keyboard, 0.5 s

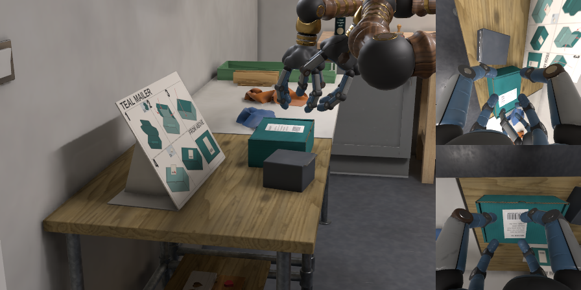R 237 439 1864, -10 99 5, -85 -6 -53, 74, tips 0 -47 178, 48 0 179, 0 46 179, -47 0 179. L 250 368 1643, -54 83 13, -73 -40 -55, 74, tips 0 47 179, 47 0 179, 0 -47 179, -46 0 179. Base. Camera 600, 0 29 96, 100 2 0

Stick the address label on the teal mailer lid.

R> d20 r58 w25 L> a3 r33 s13 k1 l4
